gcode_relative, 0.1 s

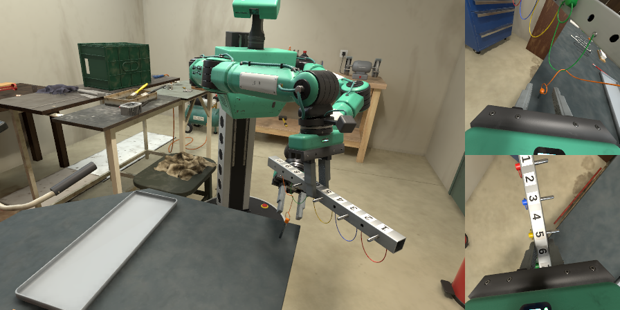R 883 -199 198, 25 4 -97, 16 -99 0, 25. L 782 -190 73, 72 -48 -51, -38 -88 28, 42. Camera 1322 -560 501, -86 32 -40, 33 94 5

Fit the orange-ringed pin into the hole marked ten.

T1 G91 G1 X0.0 Y-0.1 Z0.0 A0.0 B0.0 C0.0 S0.0
T2 G91 G1 X1.9 Y-1.7 Z-1.1 A0.3 B0.1 C-0.2 S42.0
